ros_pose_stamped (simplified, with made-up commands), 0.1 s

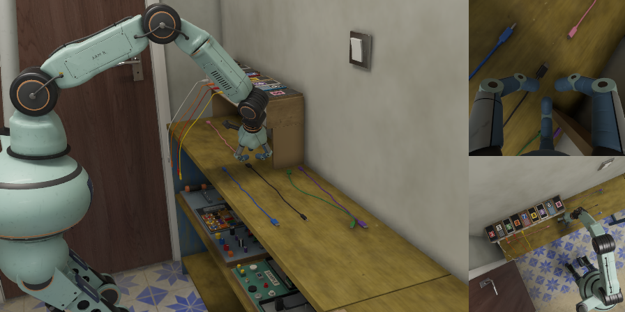R 594 -21 809, 19 49 -85, 96 9 27, 26, tips 0 -21 133, 19 11 133, -18 10 133. Base. Camera -126 -1476 1460, 38 85 -37, 90 -43 -5
pose: {position: {x: 0.5939, y: -0.0211, z: 0.8091}, orientation: {x: -0.623, y: -0.733, z: -0.260, w: 0.089}}
gripper: {position: 0.0260}
thumb: {thumb_x: 0.0000, thumb_y: -0.0207, thumb_z: 0.1333}
index: {index_x: 0.0186, index_y: 0.0106, index_z: 0.1330}
middle: {middle_x: -0.0182, middle_y: 0.0103, middle_z: 0.1327}
base: {forward: 0.0000, left: 0.0000, turn_left: 0.000}

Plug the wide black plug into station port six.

pose: {position: {x: 0.5936, y: -0.0175, z: 0.8041}, orientation: {x: -0.623, y: -0.733, z: -0.260, w: 0.089}}
gripper: {position: 0.0261}
thumb: {thumb_x: 0.0000, thumb_y: -0.0206, thumb_z: 0.1332}
index: {index_x: 0.0185, index_y: 0.0105, index_z: 0.1330}
middle: {middle_x: -0.0181, middle_y: 0.0103, middle_z: 0.1328}
base: {forward: 0.0000, left: 0.0001, turn_left: 0.000}
